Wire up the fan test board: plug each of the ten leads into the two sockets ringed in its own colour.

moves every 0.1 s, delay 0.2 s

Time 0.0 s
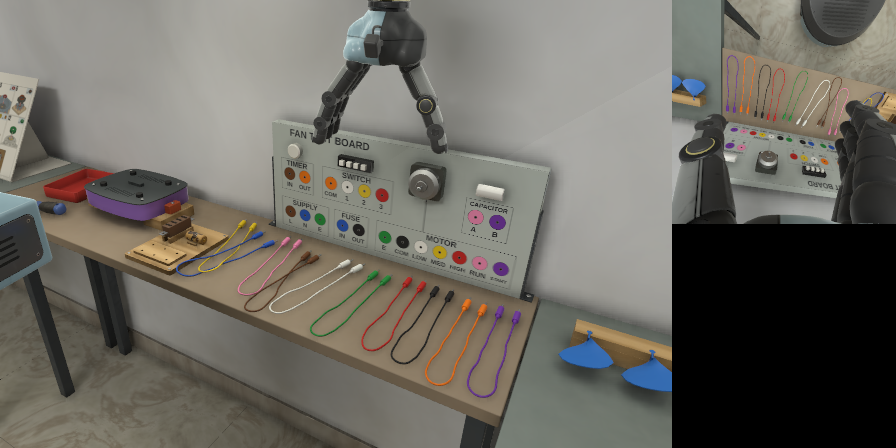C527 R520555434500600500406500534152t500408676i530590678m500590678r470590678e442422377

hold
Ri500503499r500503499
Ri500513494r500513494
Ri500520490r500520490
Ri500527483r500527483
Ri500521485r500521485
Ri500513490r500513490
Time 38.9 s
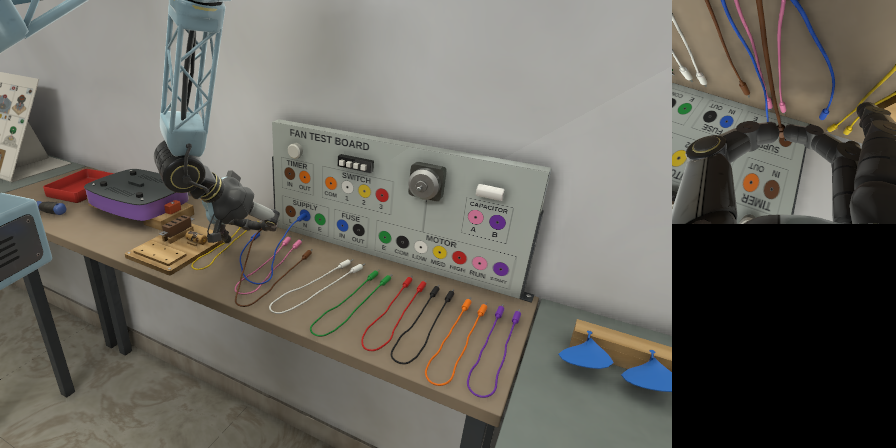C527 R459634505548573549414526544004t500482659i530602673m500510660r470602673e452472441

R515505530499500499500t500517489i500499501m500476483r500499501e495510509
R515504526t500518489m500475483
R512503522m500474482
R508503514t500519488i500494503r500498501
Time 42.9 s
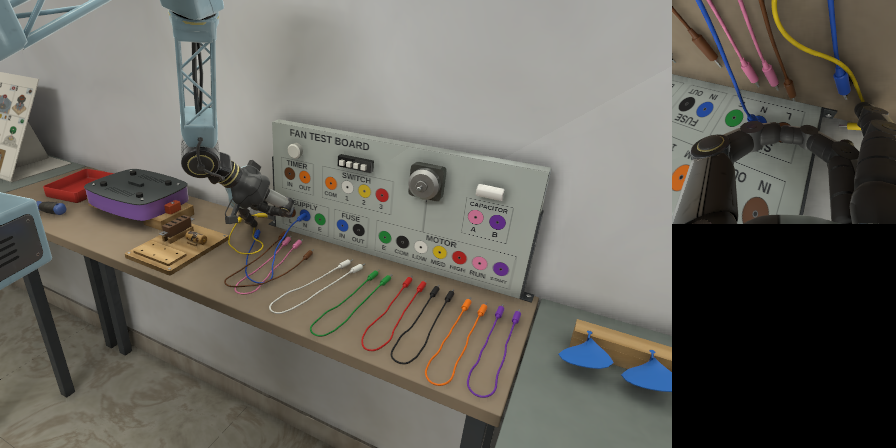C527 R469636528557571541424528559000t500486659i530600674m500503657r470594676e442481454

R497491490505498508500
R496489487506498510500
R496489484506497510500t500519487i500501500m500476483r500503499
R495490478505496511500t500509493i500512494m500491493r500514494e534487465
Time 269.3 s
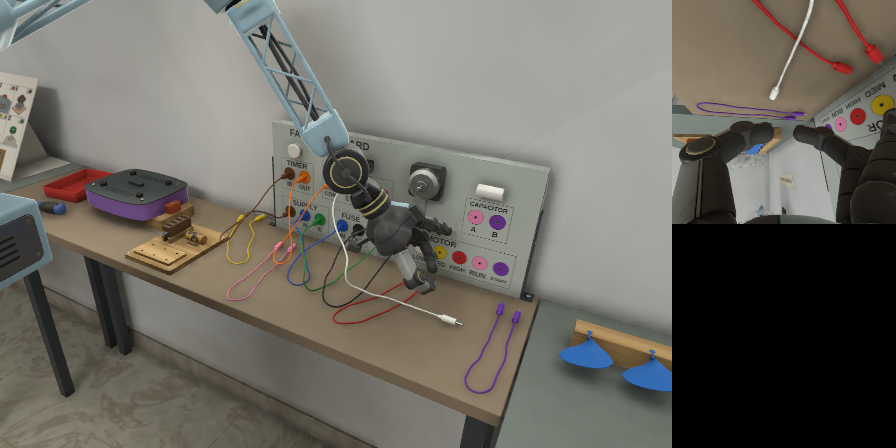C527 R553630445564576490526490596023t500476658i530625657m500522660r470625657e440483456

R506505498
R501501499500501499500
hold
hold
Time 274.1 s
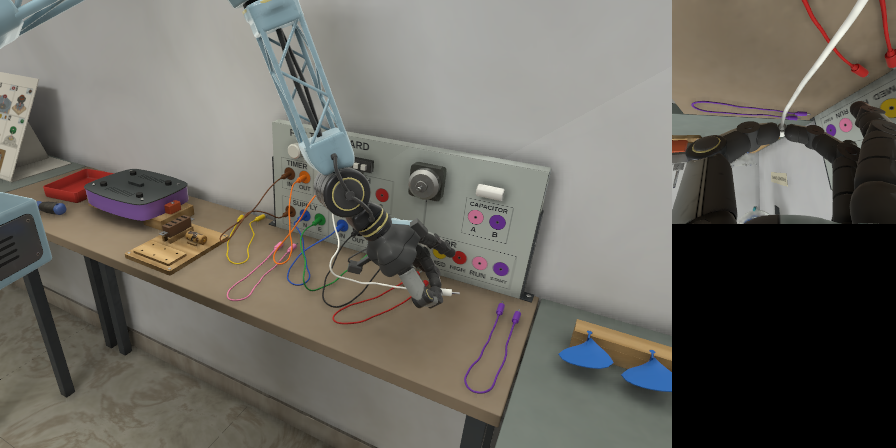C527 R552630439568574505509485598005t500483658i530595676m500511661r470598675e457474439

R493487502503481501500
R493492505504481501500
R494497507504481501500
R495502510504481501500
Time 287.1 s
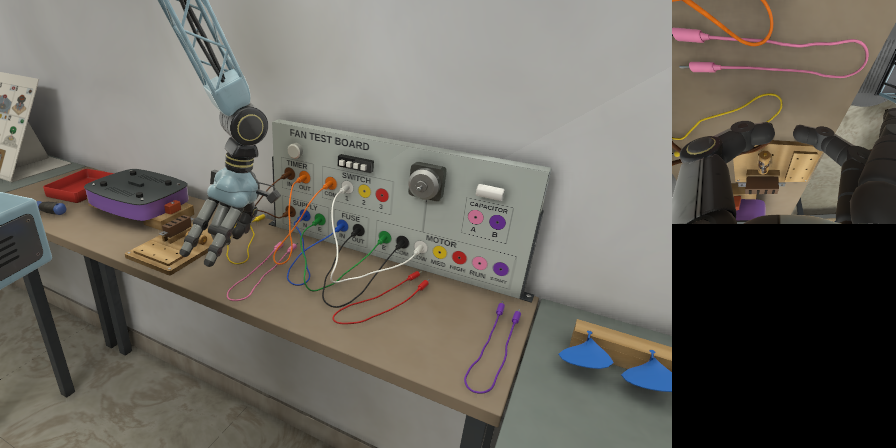C527 R444636492484599496462490408022t500476658i530625657m500522660r470625657e414466457

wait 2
R500510499501502500500
R499521498501504499500
R499527497500505499500
R499525499500504500500
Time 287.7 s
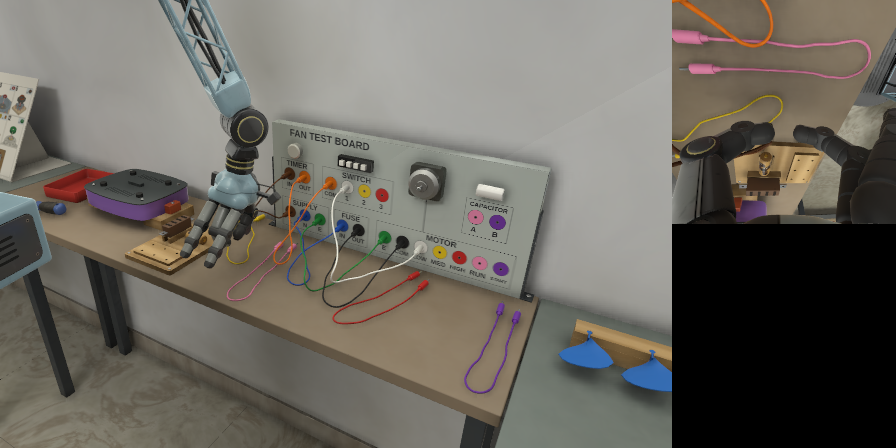C527 R444638492484599497460491409022t500476658i530625657m500522660r470625657e415466458

R499520499
R501516499501501500500
R501513500
R500511500
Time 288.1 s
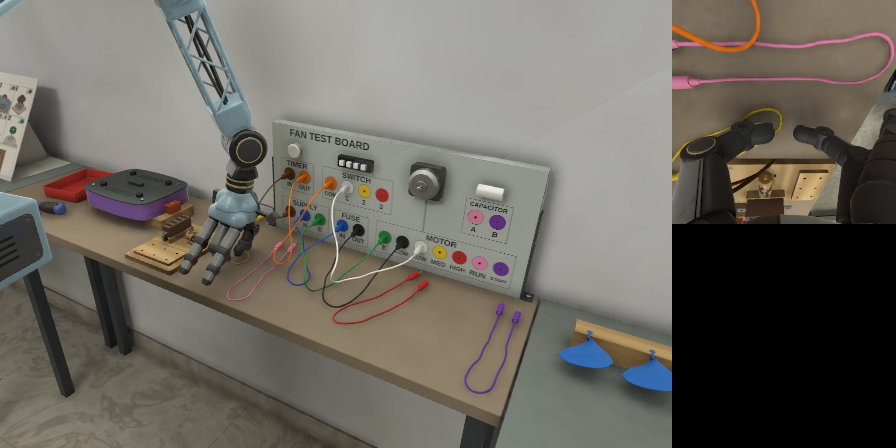C527 R444648491484599498456491410022t500476658i530625657m500522660r470625657e418474461

R500507500
hold
hold
Rm500498500
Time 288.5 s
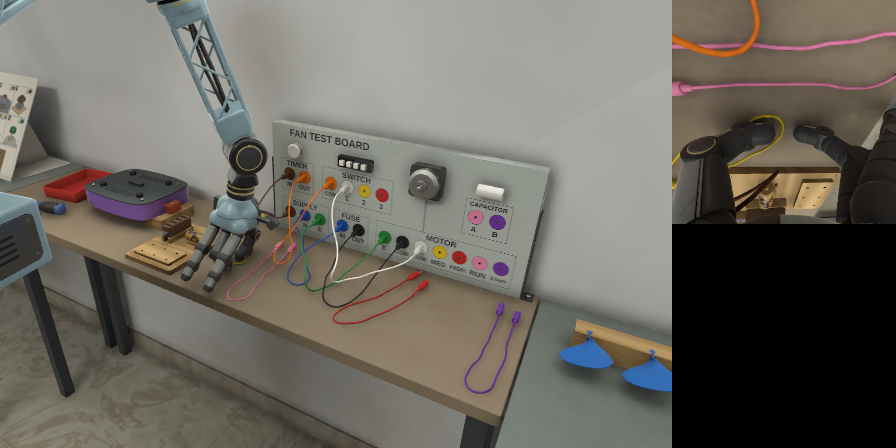C527 R444651491484599499456492411021t500477657i530625657m500522660r470625657e420476462

R499502499t500503501m500495500
hold
Rt500503501m500495500
Rt500503501m500495500
Rm500495500
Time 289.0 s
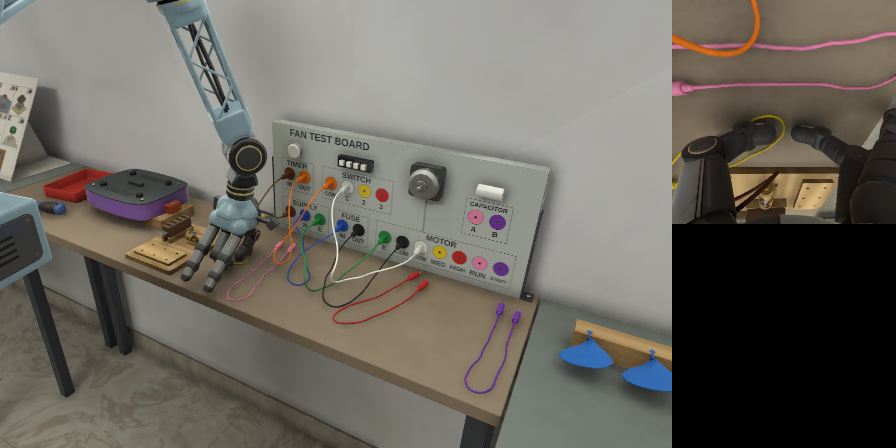C527 R444651491485599499456493411015t500479657i530625657m500518660r470625657e420476462

Rt500503501m500495500
Rt500503501m500495500
Rt500503501m500495500
Rt500503501m500495500
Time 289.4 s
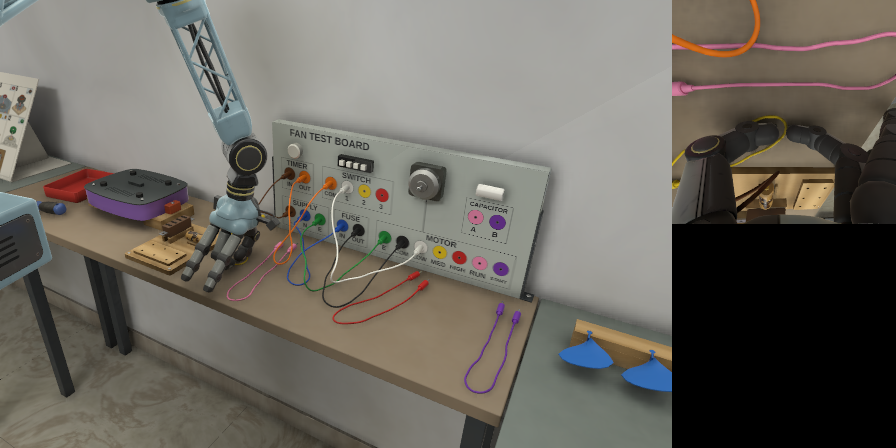C527 R444651491485599499456492411007t500482657i530625657m500512660r470625657e420476462

Rt500503501m500495500
Rt500504501m500495500
hold
Rt500504501
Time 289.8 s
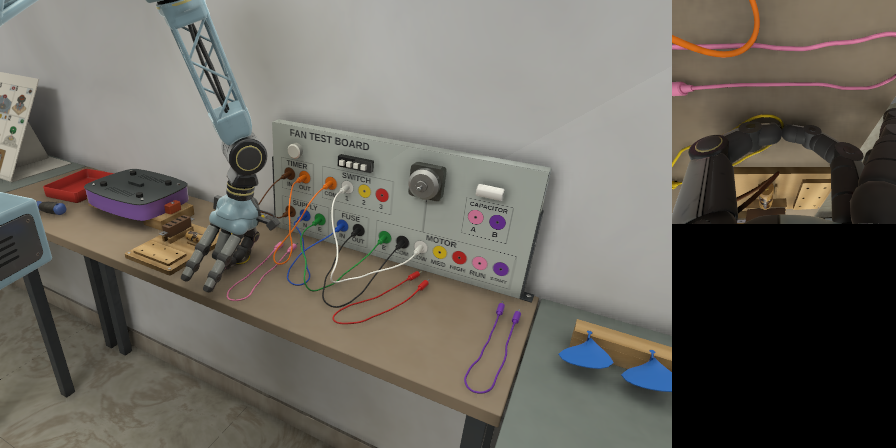C527 R444651491484599499456492411000t500485657i530625657m500507660r470625657e420476462

Rt500503499i500499501m500494497
Rt500510494i500494505m500482488r500496503
Rt500517488i500493506m500472478r500493506
Rt500519487i500492506m500469475r500493506
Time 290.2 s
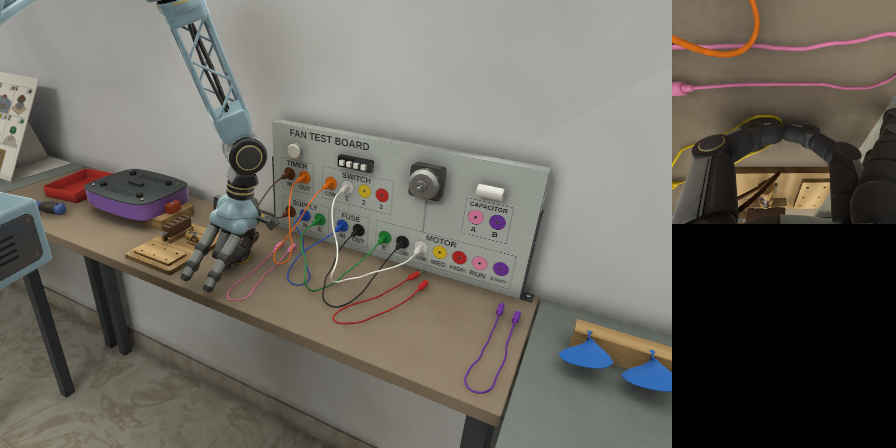C527 R444651491484599499456492411000t500487658i530625657m500506661r470625657e420476462

R499502499i500492506r500492506
R499495499i500492506r500492506
R499487498i500492505r500492506
R498480494t500520486i500492505m500469474r500492505
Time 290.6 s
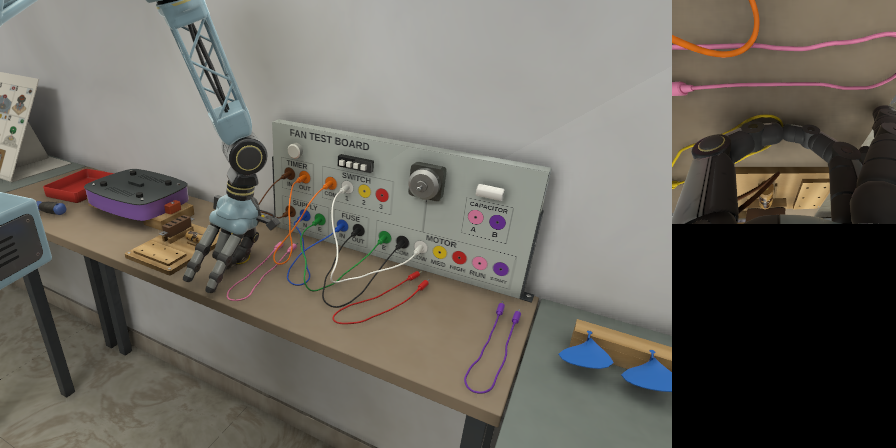C527 R444651491484599499456492411000t500488658i530616664m500506661r470617664e420476462

R496477488500501500500t500517488i500492505m500472478r500492505
R494476482500502501500t500514491i500492505m500476483r500492505e500473484
R494475478501503501500t500511493i500492505m500481487r500492505e504471480
R494474476501503501500t500510494i500492504m500483489r500494503e504470478
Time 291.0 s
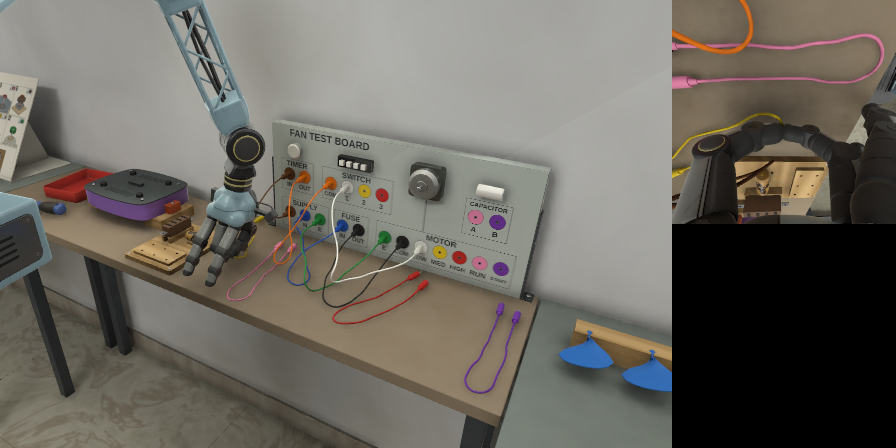C527 R443644489484599499456492411000t500488658i530606671m500505661r470606671e418470459

R492474476501503501500i500495502r500499500
R492473476500503501500t500511493m500481487r500501499
R493473476500502501500t500510494i500498501m500483489r500499500
R495472478501502501500t500511493m500481487
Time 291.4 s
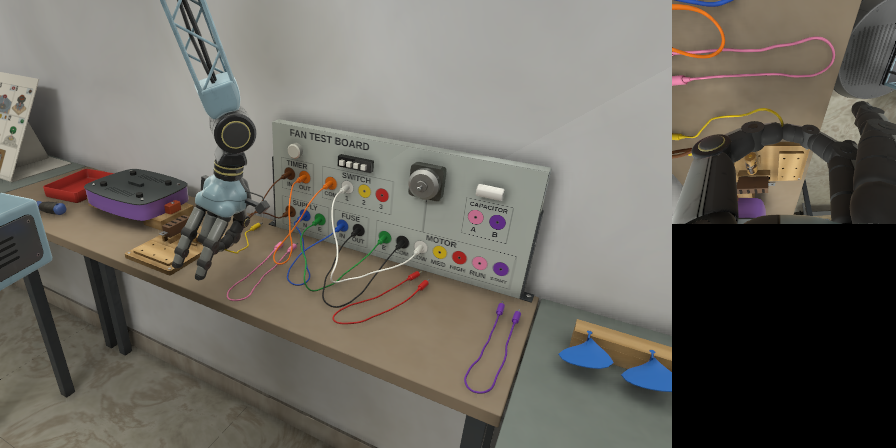C527 R440634479483599502452493413000t500487658i530596676m500505661r470599675e420458450

R496470480501503501500t500513492i500499500m500478485r500497501
R499467482501503501500i500499500m500479485r500496501
R500464484500503501500t500511493i500499500m500481487r500496501
R502462487500503502500t500513491m500478484
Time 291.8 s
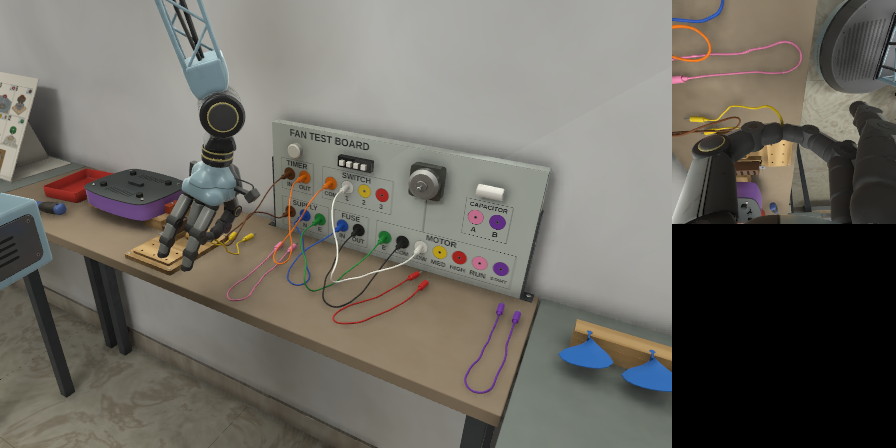C527 R438622470483598504449494414000t500487658i530594677m500505662r470597675e418446440

R504461490501503502500t500515490i500501500m500476482
R505461491501503501500t500517489m500473479r500501500
R505461491501503501500t500519487m500471476e488475470
R504461491501502501500t500521485m500468473
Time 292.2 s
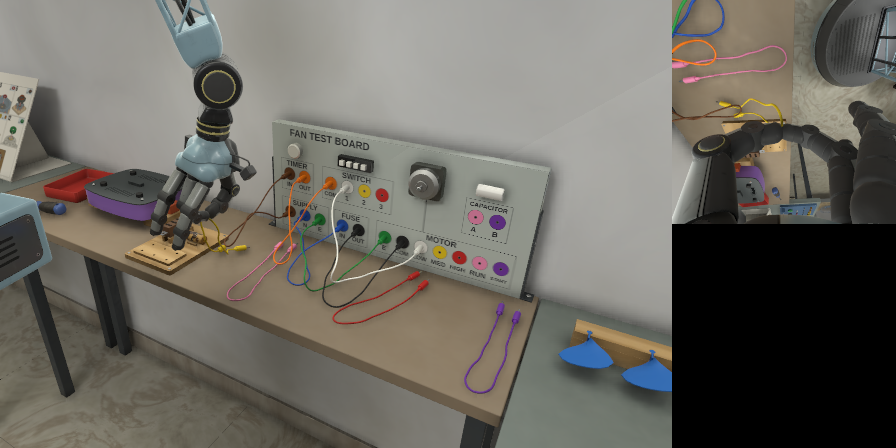C527 R439607465481598506445495417000t500487658i530594677m500505662r470593676e413434429

R506461490501502501500
R505461490501503501500
R505461491501503501500
R505461491501503501500
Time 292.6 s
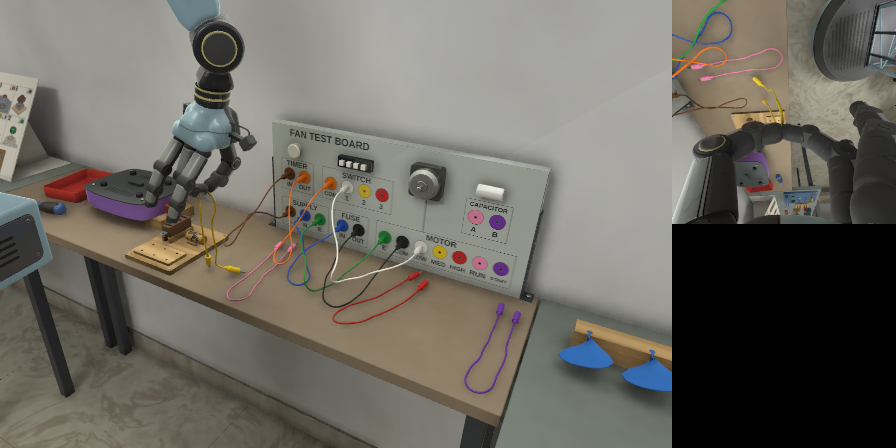C527 R441591461481598509442496419000t500488658i530595677m500505662r470595676e408424416

R505462491501503501500
R504466492
R503473493501502501500
R502485497
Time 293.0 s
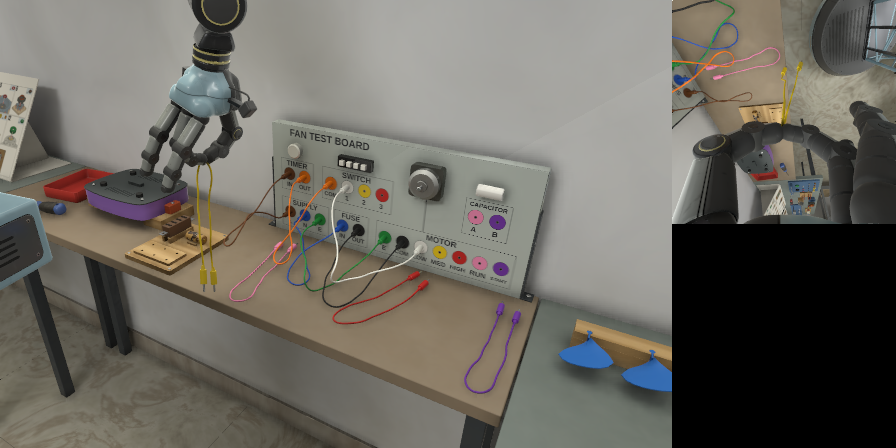C527 R443575458480597512438497421000t500488658i530595677m500505662r470595676e402416402

R501495499
hold
Rt500518488i500498500m500471478r500498501
Rt500515490i500496502m500476482r500494502
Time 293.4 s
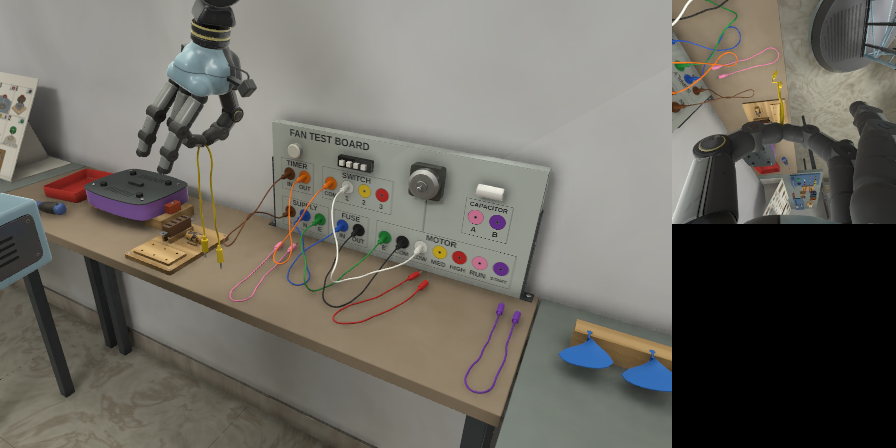C527 R444567456479597513437497423000t500488658i530595677m500505662r470595676e400413396

Rt500511493i500495502m500481487r500494502
Ri500498501m500482488r500498501
Ri500501499r500502499
Rt500511493i500503499r500504499
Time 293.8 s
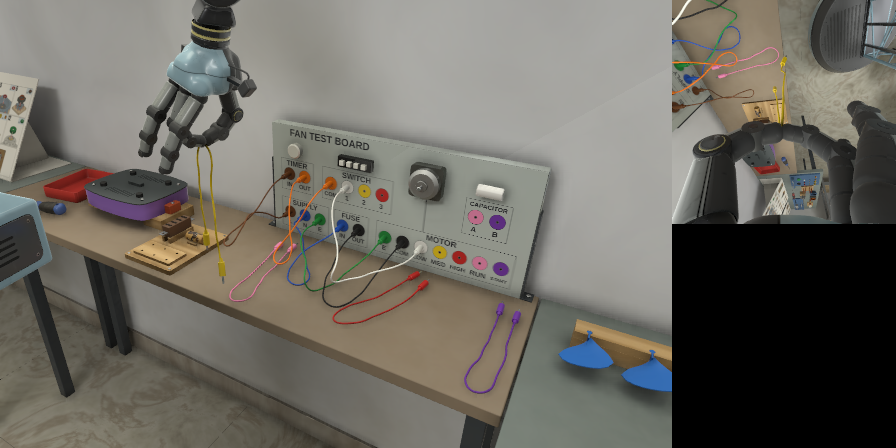C527 R444567456479597513437497423000t500488659i530591678m500505662r470590678e400414396

Ri500503499
Ri500502499r500502499
hold
Ri500501499r500501499
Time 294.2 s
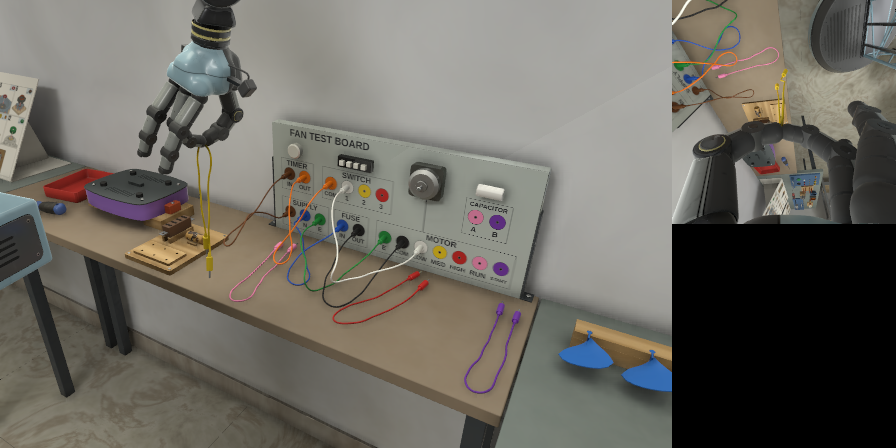C527 R444567456479597513437497423000t500488659i530593677m500505662r470593677e400414396

hold
hold
hold
hold
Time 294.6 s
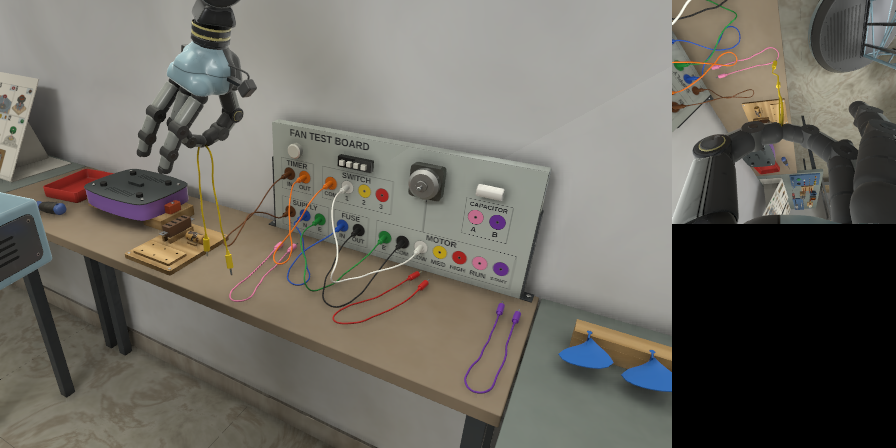C527 R444567456479597513437497423000t500488659i530594676m500505662r470594676e400414396

hold
hold
hold
hold
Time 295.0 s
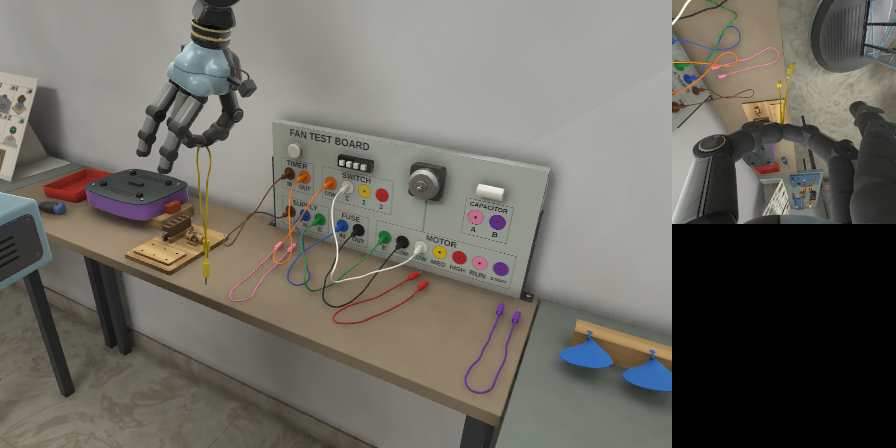C527 R444567456479597513437497423000t500488659i530594676m500505662r470594676e400414396

hold
hold
hold
hold
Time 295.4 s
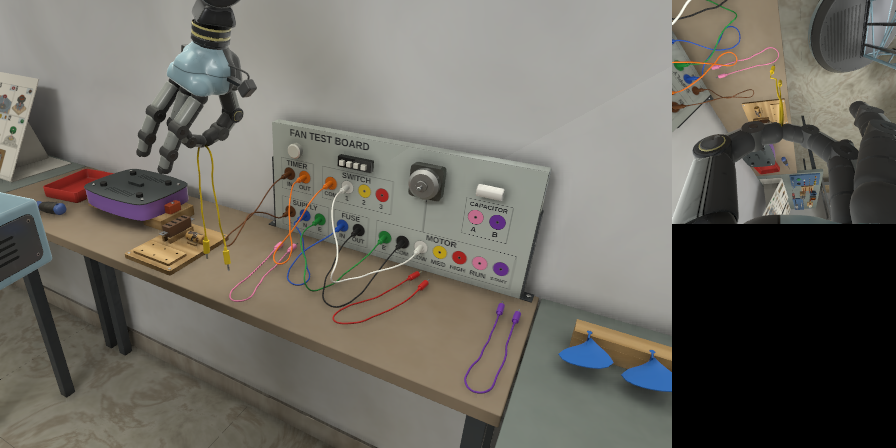C527 R444567456479597513437497423000t500488659i530594676m500505662r470594676e400414396

hold
hold
hold
hold
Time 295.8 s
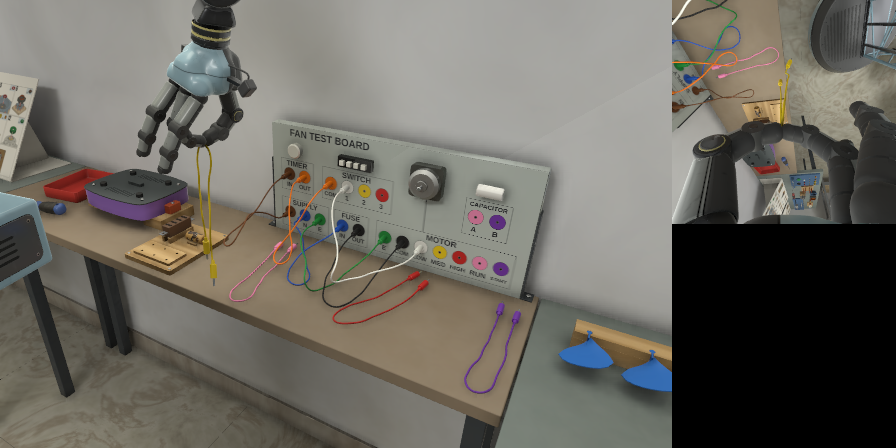C527 R444567456479597513437497423000t500488659i530594676m500505662r470594676e400414396

hold
hold
hold
hold
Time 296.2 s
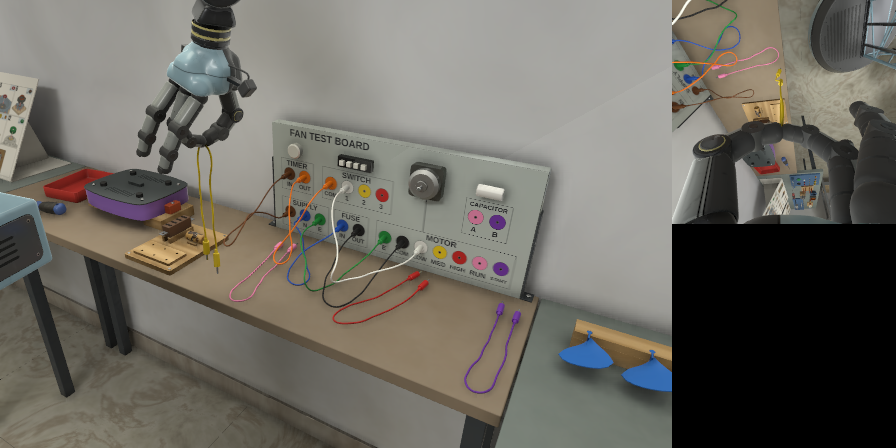C527 R444567456479597513437497423000t500488659i530594676m500505662r470594676e400414396

hold
hold
hold
hold
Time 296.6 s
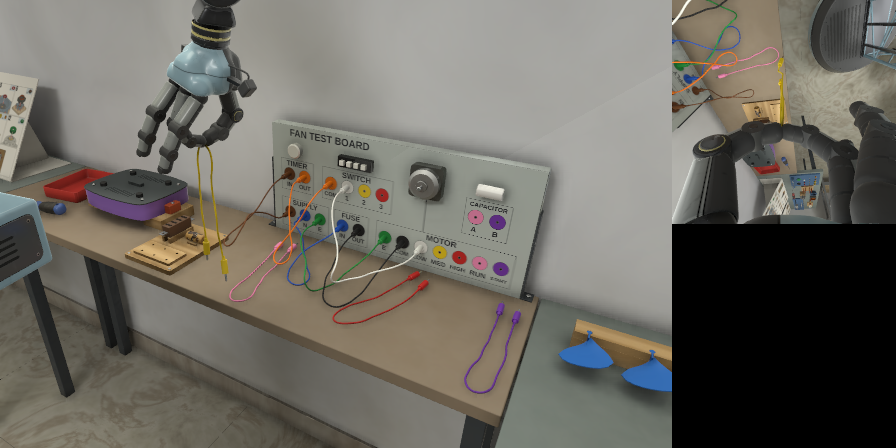C527 R444567456479597513437497423000t500488659i530594676m500505662r470594676e400414396

hold
hold
hold
hold
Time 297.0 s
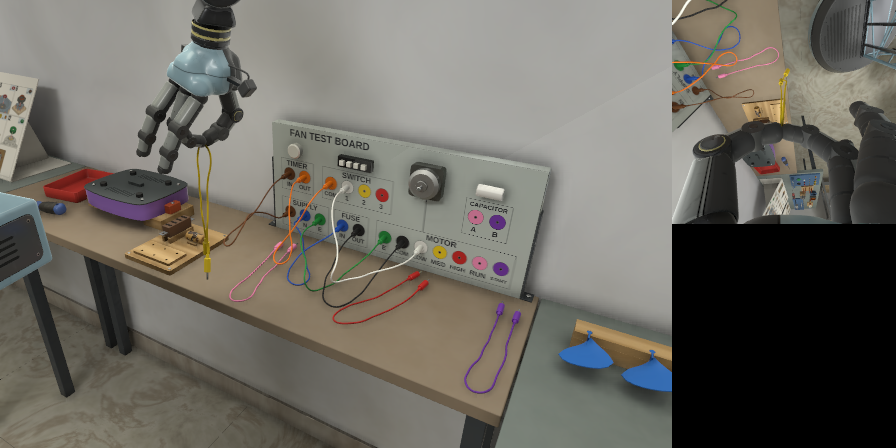C527 R444567456479597513437497423000t500488659i530594676m500505662r470594676e400414396

hold
hold
hold
hold
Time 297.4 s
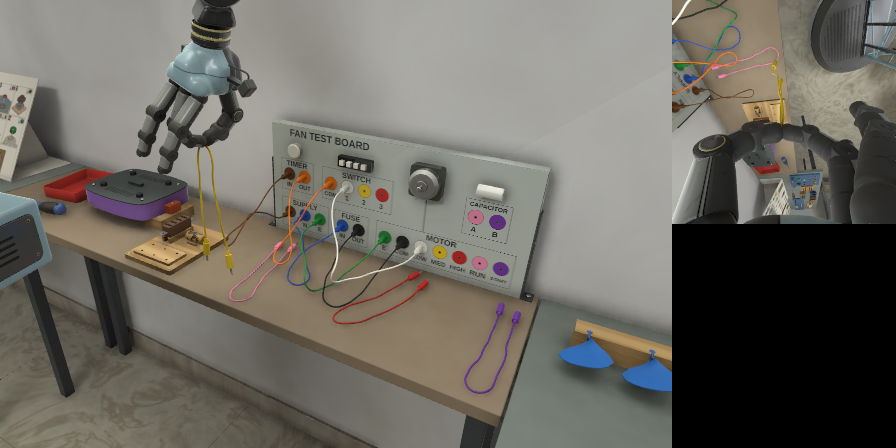C527 R444567456479597513437497423000t500488659i530594676m500505662r470594676e400414396

hold
hold
hold
hold
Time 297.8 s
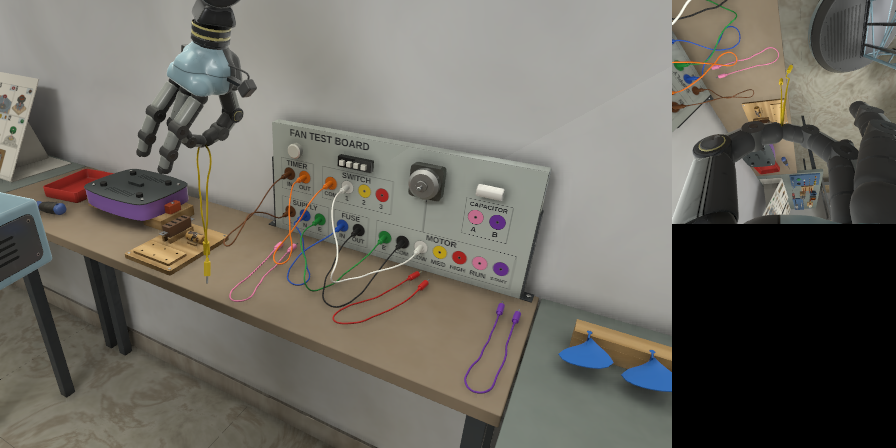C527 R444567456479597513437497423000t500488659i530594676m500505662r470594676e400414396

hold
hold
hold
hold
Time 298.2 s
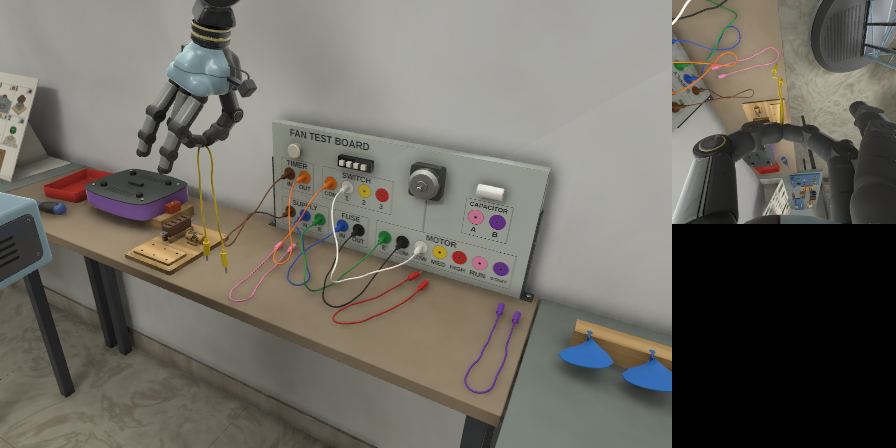C527 R444567456479597513437497423000t500488659i530594676m500505662r470594676e400414396

hold
hold
hold
hold
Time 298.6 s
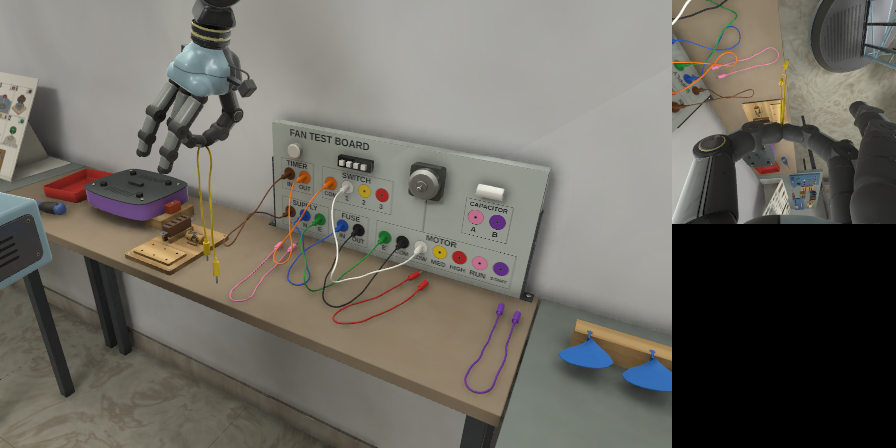C527 R444567456479597513437497423000t500488659i530594676m500505662r470594676e400414396

hold
hold
hold
hold
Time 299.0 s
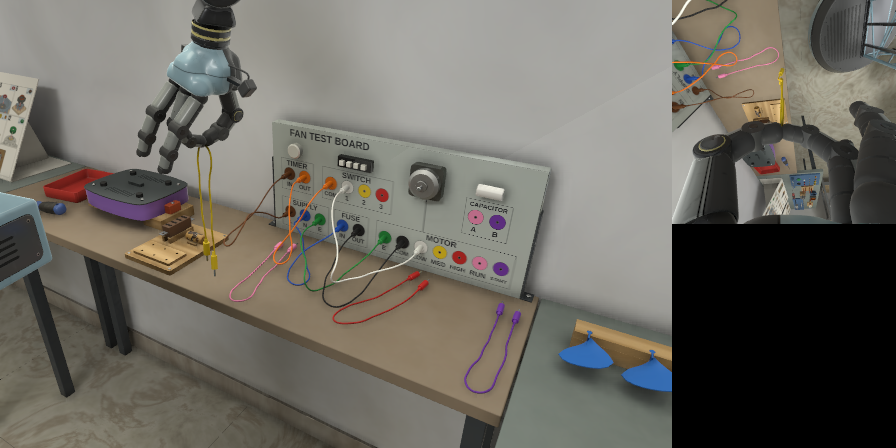C527 R444567456479597513437497423000t500488659i530594676m500505662r470594676e400414396

hold
hold
hold
hold
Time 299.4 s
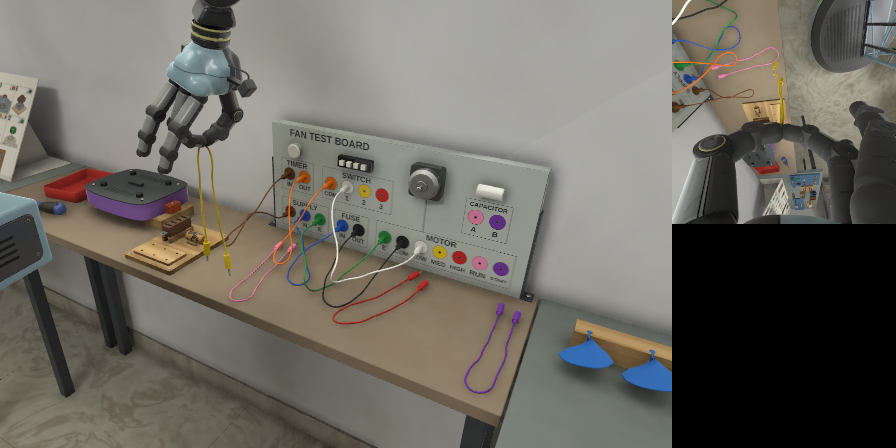C527 R444567456479597513437497423000t500488659i530594676m500505662r470594676e400414396

hold
hold
hold
hold
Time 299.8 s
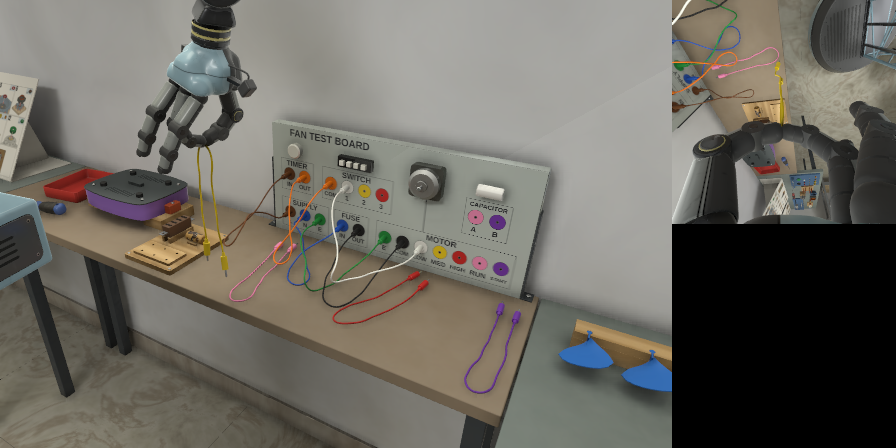C527 R444567456479597513437497423000t500488659i530594676m500505662r470594676e400414396

hold
hold
hold
hold
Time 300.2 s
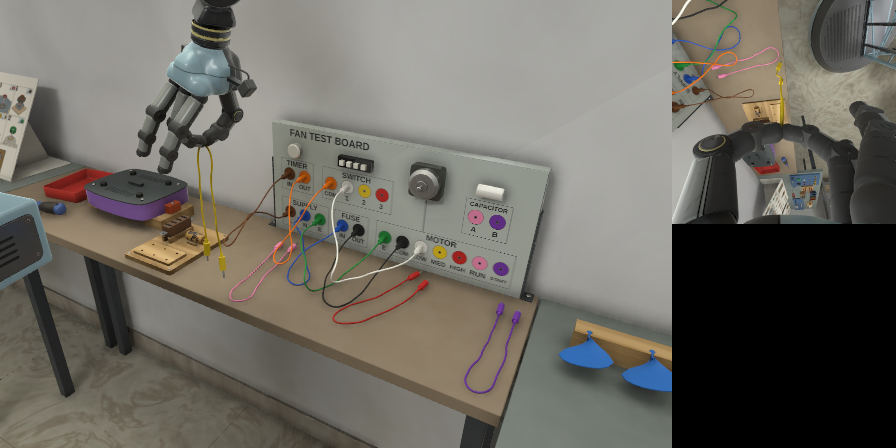C527 R444567456479597513437497423000t500488659i530594676m500505662r470594676e400414396

R504499499500501500500
R508499498500503500500
R514500497499505500500
R518500497499505499500
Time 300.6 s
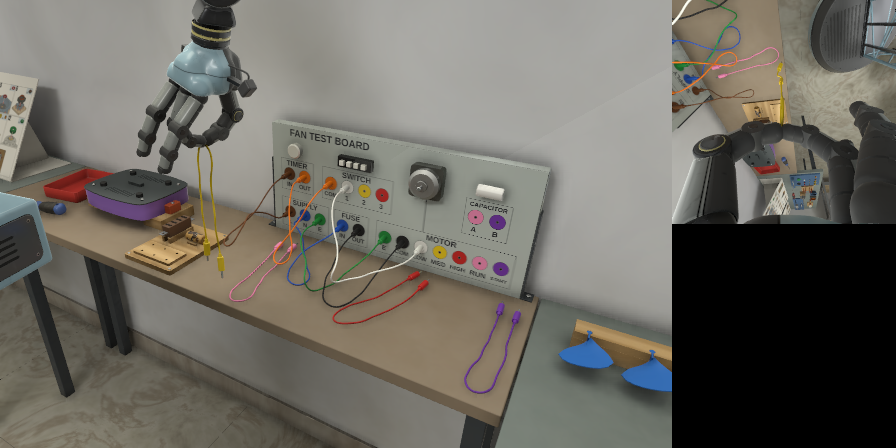C527 R444567456479597513436497423000t500488659i530594676m500505662r470594676e400414396

R523500496499505499500
R528500494500506500500
R534500492500507500500
R540499492500507500500
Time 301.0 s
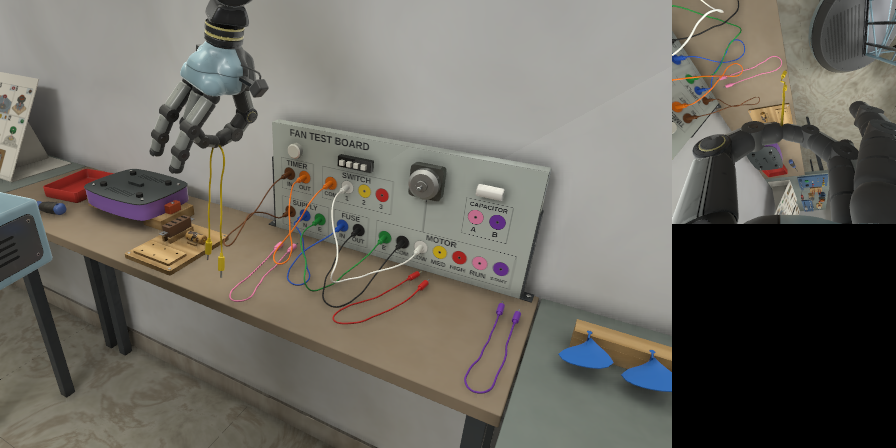C527 R451567455481597513431497427000t500488659i530594676m500505662r470594676e402414398

R544499491499507500500
R549500490499508499500
R553500489499508499500
R555500488500509500500
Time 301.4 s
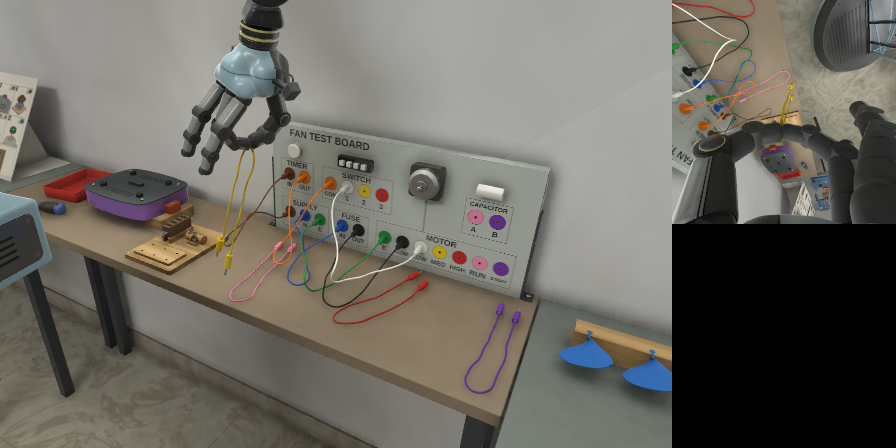C527 R467567451482597515425496434000t500488659i530594676m500505662r470594676e408417401

R556499488500509500500e529513510
R556500488499509499500e530514509
R556499488499508499500e529516510
R555499489500508500500m500481487e530518511
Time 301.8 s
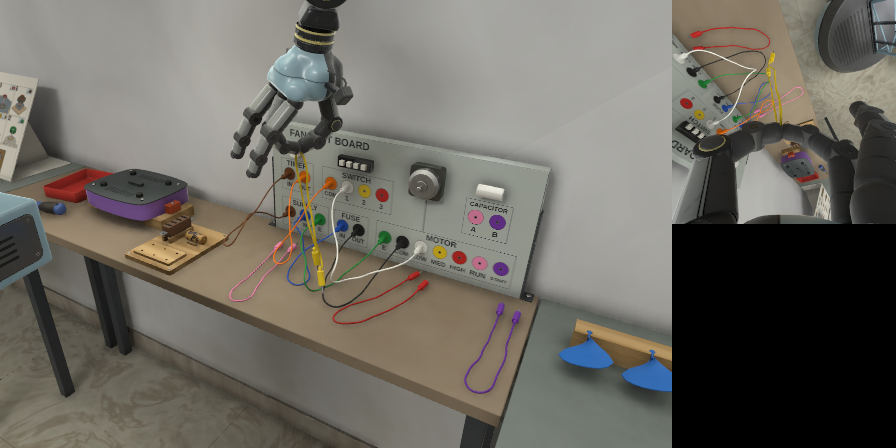C527 R489567447483597516417495444000t500488659i530594676m500505662r470594676e419422407

R555499489500509500500e530519509
R556500488500509499500t500513492m500479485e531520508
R556500488499509499500t500511493m500482488e532521507
R555499488499509499500t500513492m500479485
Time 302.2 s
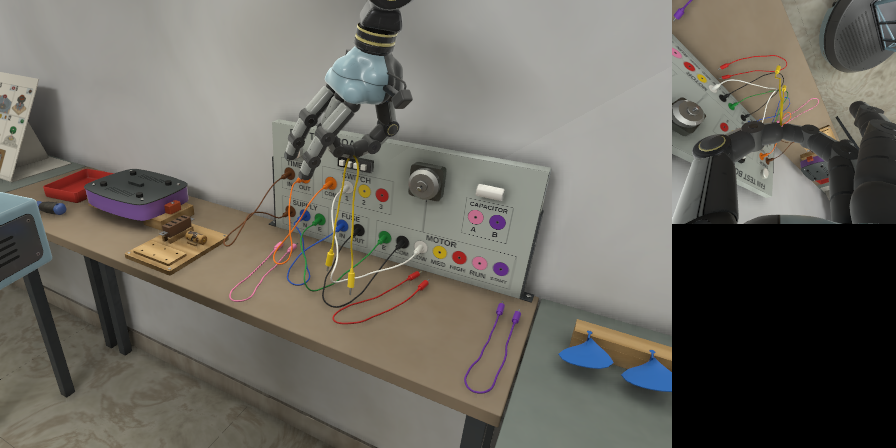C527 R512566442485597517411494454000t500488659i530594676m500505662r470594676e431430411

R554499488500509499500t500512492i500499501m500480486r500499501
R553500489500508499500t500513492m500479485
R548500490500508500500t500515490m500477482
R544501491500507500500t500516489i500501500m500474480r500501500
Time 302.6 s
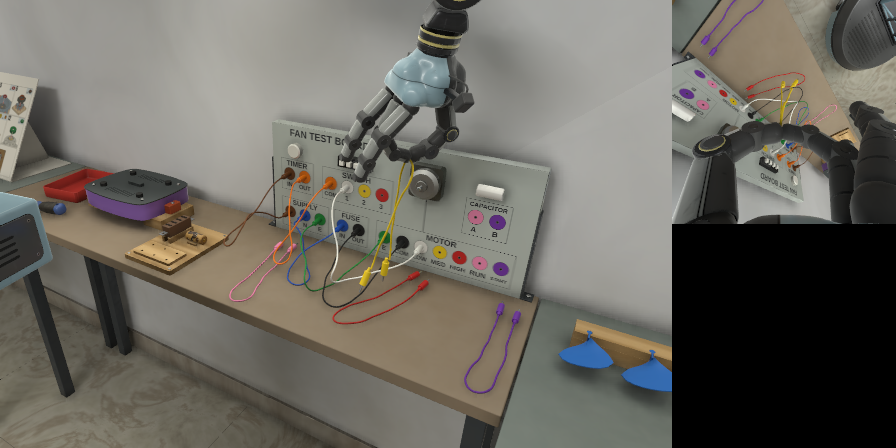C527 R537566437488598518406494468000t500488659i530594677m500505662r470594676e448441414

R538502492500507499500t500518487m500471477
R532503493500506499500t500516489i500500499m500474480r500500499
R526507495500505499500t500518487m500471477r500499500
R522510495500504499500t500515490i500498501m500475482r500498501
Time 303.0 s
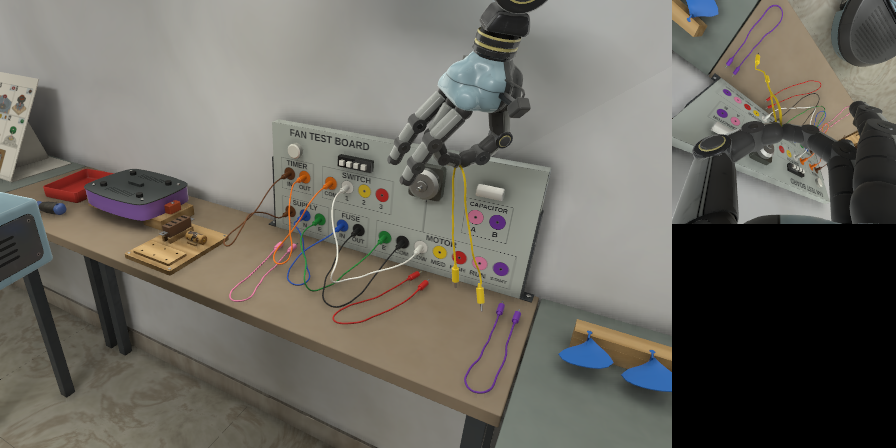C527 R555567434489598518403493477000t500488659i530595677m500505662r470595677e459451415

R517513496t500512492i500497502m500480486r500497502
R512515497t500511493i500498501m500482488r500498501
R505518498500500500500i500500499r500500499
R498520499i500502499r500502499
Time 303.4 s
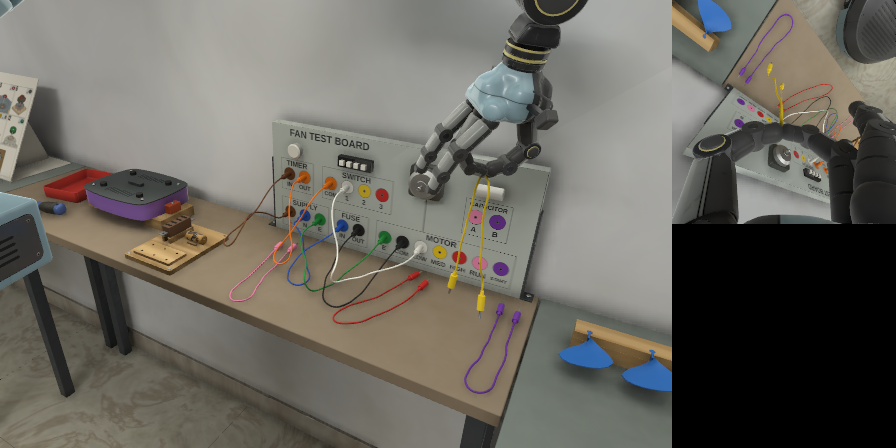C527 R563571432490598518402494481000t500488659i530593677m500505662r470593677e464456415

R491519498498500500500e500502502
R485517496497500500500
R480517494497500500500i500501500m500481486r500501500
R477519494497500500500m500482488
